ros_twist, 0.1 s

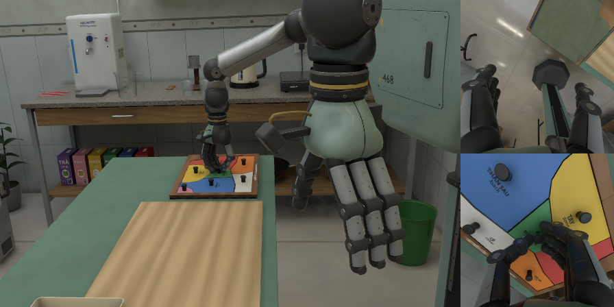R 340 -658 33, 1 1 -100, 67 -74 0, 12, tips 0 -15 144, 23 13 146, 0 15 147, -23 13 146. L 422 296 315, 0 0 -100, 14 -99 0, 126, tips 0 76 145, 23 -74 147, 0 -74 147, -23 -74 147. Base. Camera 650 734 570, -23 -92 -33, -97 26 -4

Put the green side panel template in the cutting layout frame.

right_twist: {linear: {x: 0.000, y: 0.000, z: 0.000}, angular: {x: 0.00, y: 0.00, z: 0.00}}
right_gripper: {position: 0.008}
right_thumb: {thumb_x: 0.000, thumb_y: -0.019, thumb_z: 0.014}
right_index: {index_x: 0.000, index_y: 0.000, index_z: 0.000}
right_middle: {middle_x: 0.000, middle_y: 0.027, middle_z: 0.011}
right_ring: {ring_x: 0.000, ring_y: 0.000, ring_z: 0.000}
left_twist: {linear: {x: 0.000, y: 0.000, z: 0.000}, angular: {x: 0.00, y: 0.00, z: 0.00}}
left_gripper: {position: 0.126}
left_thumb: {thumb_x: 0.000, thumb_y: 0.000, thumb_z: 0.000}
left_index: {index_x: 0.000, index_y: 0.000, index_z: 0.000}
left_middle: {middle_x: 0.000, middle_y: 0.000, middle_z: 0.000}
left_ring: {ring_x: 0.000, ring_y: 0.000, ring_z: 0.000}
cmd_vel: {linear: {x: 0.000, y: 0.000}, angular: {z: 0.00}}
